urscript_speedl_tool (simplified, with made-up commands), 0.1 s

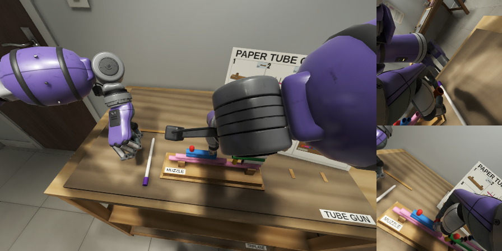R 60 301 217, 0 100 0, 12 0 99, 1, tips 15 35 125, 16 57 126, 7 44 64, -10 42 56. L -145 360 252, 38 92 3, 12 -8 99, 7, tips 17 -31 106, 18 -61 108, 7 -45 63, -10 -43 56. Base. Head 28 46. Camera 433, 0 72 69, 100 0 0

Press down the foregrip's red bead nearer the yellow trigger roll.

right: speedl(in_tool([0.000, 0.002, 0.007, 0.00, 0.00, 0.00]), a=5)
right: rq_move(255)
right: set_thumb([0.000, 0.000, 0.000])
right: set_index([0.000, 0.000, 0.000])
right: set_middle([0.000, 0.000, 0.000])
right: set_ring([0.000, 0.000, 0.000])
left: speedl(in_tool([0.000, 0.000, 0.000, 0.00, 0.00, 0.00]), a=5)
left: rq_move(255)
left: set_thumb([0.000, 0.000, 0.000])
left: set_index([0.000, 0.000, 0.000])
left: set_middle([0.000, 0.000, 0.000])
left: set_ring([0.000, 0.000, 0.000])
set_base([0.000, 0.000, 0.00])
set_head([0.00, 0.00])
